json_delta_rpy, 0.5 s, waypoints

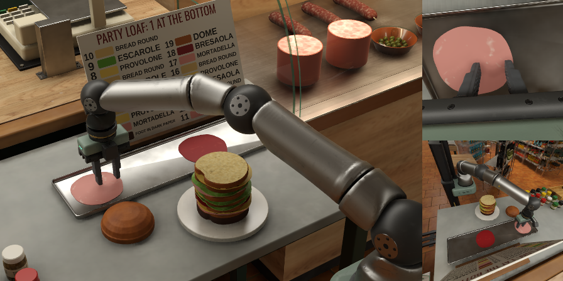R 326 -656 29, 0 0 -100, -100 1 0, 35. Camera 820 605 1070, -43 -69 -58, -84 53 -1

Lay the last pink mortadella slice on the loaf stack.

{"arm": {"position": {"x": -0.3, "y": -0.8, "z": -17.4}, "rotation": {"roll": -0.1, "pitch": 0.0, "yaw": 0.0}}}
